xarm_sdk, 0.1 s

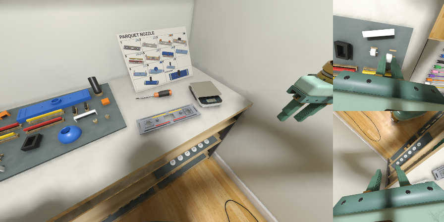R 452 -360 154, -1 -1 -100, 0 100 -1, 40. L 314 633 74, 1 1 -100, -47 88 0, 15. Base. Head 2 47. Camera 224 3 405, 69 3 -73, 4 -100 0
right.set_servo_cartesian([451.8, -359.7, 154.3, -179.5, -0.4, -180.0])
right.set_gripper_position(309)
left.set_servo_cartesian([314.2, 633.1, 74.4, 180.0, 0.8, -151.8])
left.set_gripper_position(114)
base.move(0.0, 0.0, 0.0)
head.move(2.1, 46.6)

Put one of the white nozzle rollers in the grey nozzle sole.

right.set_servo_cartesian([452.1, -360.0, 154.1, -179.5, -0.4, -179.9])
left.set_servo_cartesian([330.5, 587.7, 97.4, 179.8, 0.3, -165.5])
left.set_gripper_position(59)
